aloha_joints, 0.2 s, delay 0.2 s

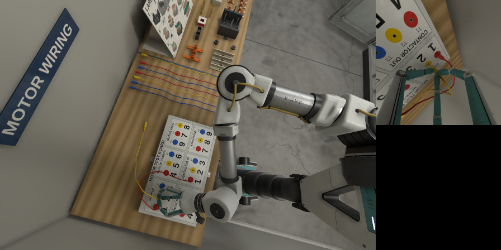R joints 86 21 -117 120 26 -77 108, 584 69 99, 68 11 -73, 72 12 68, 10, tips 0 -20 200, 7 1 196, -7 0 197. Torso joints 427. Base. Camera 565 -60 847, -10 -25 -96, -99 -7 12
[1.499, 0.363, -2.041, 2.088, 0.462, -1.345, 1.893, 0.06, 0.000, -0.020, 0.200, 0.007, 0.001, 0.196, -0.007, 0.000, 0.197, 0.427, 0.000, 0.000, 0.000]

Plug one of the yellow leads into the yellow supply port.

[1.479, 0.337, -2.075, 2.071, 0.398, -1.389, 1.908, 0.06, 0.000, -0.020, 0.200, -0.008, -0.002, 0.191, 0.007, -0.002, 0.192, 0.427, 0.000, 0.000, 0.000]
